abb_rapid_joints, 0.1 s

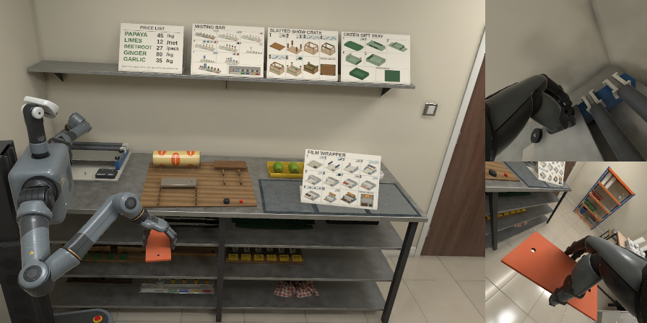R joints 3 63 3 138 50 -87 42, 486 -304 201, -1 0 -100, 100 -1 -1, 84, tips 17 -4 124, 28 97 125, 6 97 125, -17 97 122. L joints -26 65 50 42 22 -95 98, -58 873 103, -1 0 -100, 98 -18 -1, 20, tips 17 -26 124, 25 -62 125, 6 -63 125, -14 -43 57. Torso joints 675. Base. Camera 481 -1522 1131, 23 87 -43, 97 -22 6
T_ROB_R: MoveAbsJ [3.2,63.1,2.9,138.5,49.5,-87.3,42.2], vmax, fine, tool0;
T_ROB_R: g_MoveTo 84.4;
T_ROB_R: Set_thumb [17.2,-4.0,124.2];
T_ROB_R: Set_index [28.1,96.8,125.2];
T_ROB_R: Set_middle [5.6,97.1,125.1];
T_ROB_R: Set_ring [-17.1,97.0,121.6];
T_ROB_L: MoveAbsJ [-26.5,65.2,49.8,42.4,22.4,-95.3,98.2], vmax, fine, tool0;
T_ROB_L: g_MoveTo 19.6;
T_ROB_L: Set_thumb [17.4,-26.2,123.7];
T_ROB_L: Set_index [24.8,-61.8,124.6];
T_ROB_L: Set_middle [5.6,-62.9,124.5];
T_ROB_L: Set_ring [-13.6,-43.2,56.6];
Set_torso [674.9];
Set_base [0.0,0.0,0.0];

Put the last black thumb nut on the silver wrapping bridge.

T_ROB_R: MoveAbsJ [3.2,63.1,3.0,138.6,49.6,-87.4,42.3], vmax, fine, tool0;
T_ROB_R: g_MoveTo 69.6;
T_ROB_R: Set_thumb [18.4,28.1,125.2];
T_ROB_R: Set_index [33.2,78.0,126.6];
T_ROB_R: Set_middle [0.6,87.2,125.0];
T_ROB_R: Set_ring [-23.6,91.1,122.5];
T_ROB_L: MoveAbsJ [-31.5,60.3,53.0,51.9,22.1,-92.1,91.4], vmax, fine, tool0;
T_ROB_L: g_MoveTo 4.7;
T_ROB_L: Set_thumb [19.4,-54.8,113.7];
T_ROB_L: Set_index [23.8,-48.3,119.1];
T_ROB_L: Set_middle [5.6,-47.0,117.0];
T_ROB_L: Set_ring [-13.5,-43.3,56.6];
Set_base [-0.1,0.0,0.0];
